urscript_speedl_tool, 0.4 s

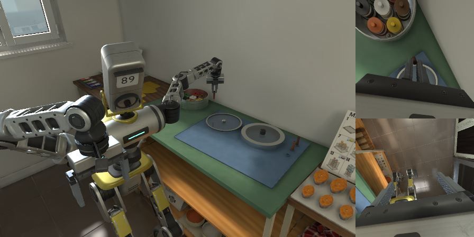R -197 439 443, 0 100 0, -76 0 -65, 110. L 224 654 1527, 2 97 24, 100 0 -6, 10. Base. Camera 1641, -2 49 87, 100 4 0

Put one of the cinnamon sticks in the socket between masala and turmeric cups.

speedl(in_tool([0.000, 0.000, 0.000, 0.00, 0.00, 0.00]), a=5) # right
rq_move(0) # right
speedl(in_tool([0.103, -0.213, 0.023, 0.10, 0.00, -0.38]), a=5) # left
rq_move(240) # left
set_base([0.000, 0.000, 0.000])
